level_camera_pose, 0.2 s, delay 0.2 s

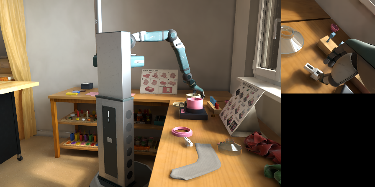R 486 407 1841, -1 99 12, 99 0 12, 28, tips 15 25 124, 21 67 125, 4 69 125. Base. Camera 1224, 0 19 98, 100 1 0
R622602710499599512599500512028t500500500i500500500m500500500 B500500500

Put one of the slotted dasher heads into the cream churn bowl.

R621609711499599512599500512029t500500501i500503501m500499500
